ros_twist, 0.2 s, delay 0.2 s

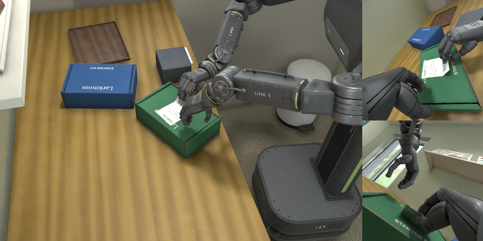R 616 91 98, 50 56 -66, 54 40 74, 0, tips 13 34 104, 17 43 105, 4 43 104, -10 43 102, -23 40 92. L 595 203 130, -13 -2 -99, -92 37 11, 36, tips 13 -15 104, 17 -64 106, 4 -64 105, -10 -64 103, -23 -66 92. Base. Camera 734 954 958, -8 -67 -74, -99 10 1

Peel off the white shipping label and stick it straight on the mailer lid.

right_twist: {linear: {x: 0.009, y: -0.003, z: 0.025}, angular: {x: 0.00, y: 0.00, z: 0.04}}
right_gripper: {position: 0.000}
right_thumb: {thumb_x: 0.000, thumb_y: 0.000, thumb_z: 0.000}
right_index: {index_x: 0.000, index_y: 0.000, index_z: 0.000}
right_middle: {middle_x: 0.000, middle_y: 0.000, middle_z: 0.000}
right_ring: {ring_x: 0.000, ring_y: 0.000, ring_z: 0.000}
right_little: {little_x: 0.000, little_y: 0.000, little_z: 0.000}
left_twist: {linear: {x: 0.000, y: 0.000, z: 0.000}, angular: {x: 0.00, y: 0.00, z: 0.00}}
left_gripper: {position: 0.036}
left_thumb: {thumb_x: 0.000, thumb_y: 0.000, thumb_z: 0.000}
left_index: {index_x: 0.000, index_y: 0.000, index_z: 0.000}
left_middle: {middle_x: 0.000, middle_y: 0.000, middle_z: 0.000}
left_ring: {ring_x: 0.000, ring_y: 0.000, ring_z: 0.000}
left_little: {little_x: 0.000, little_y: 0.000, little_z: 0.000}
cmd_vel: {linear: {x: 0.000, y: 0.000}, angular: {z: 0.00}}
